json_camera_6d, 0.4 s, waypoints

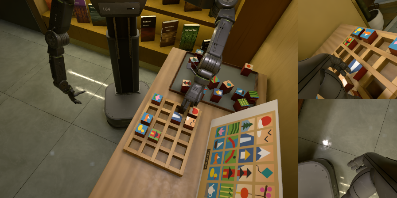R -492 -13 1290, 60 -1 80, -43 83 34, 81, tips 13 -10 103, 18 89 104, 3 90 105, -11 90 102, -24 88 86. L 173 22 794, -4 58 81, 53 -67 51, 52, tips 13 -7 105, 20 -71 105, 5 -72 106, -9 -34 53, -18 -33 48. Base. Camera 1608, 4 -58 -81
{"right": {"position": [-0.492, -0.013, 1.290], "rotation": [0.670, 0.552, -0.496, -0.433, 0.834, 0.342], "gripper": 0.081, "thumb": [0.013, -0.010, 0.103], "index": [0.018, 0.089, 0.104], "middle": [0.003, 0.090, 0.105], "ring": [-0.011, 0.090, 0.102], "little": [-0.024, 0.088, 0.086]}, "left": {"position": [0.173, 0.022, 0.794], "rotation": [-0.845, -0.455, 0.281, 0.533, -0.672, 0.514], "gripper": 0.052, "thumb": [0.013, -0.007, 0.105], "index": [0.020, -0.071, 0.105], "middle": [0.005, -0.072, 0.106], "ring": [-0.009, -0.034, 0.053], "little": [-0.018, -0.033, 0.048]}, "base": [0.000, 0.000, 0.000]}

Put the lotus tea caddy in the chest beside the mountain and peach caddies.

{"right": {"position": [-0.492, -0.013, 1.289], "rotation": [0.671, 0.552, -0.496, -0.433, 0.834, 0.342], "gripper": 0.081, "thumb": [0.013, -0.010, 0.103], "index": [0.018, 0.089, 0.104], "middle": [0.003, 0.090, 0.105], "ring": [-0.011, 0.090, 0.102], "little": [-0.024, 0.088, 0.086]}, "left": {"position": [0.285, -0.071, 0.868], "rotation": [-0.556, -0.691, 0.463, 0.830, -0.430, 0.355], "gripper": 0.051, "thumb": [0.013, -0.008, 0.105], "index": [0.020, -0.071, 0.105], "middle": [0.005, -0.072, 0.106], "ring": [-0.009, -0.034, 0.056], "little": [-0.018, -0.033, 0.050]}, "base": [0.000, 0.000, 0.000]}
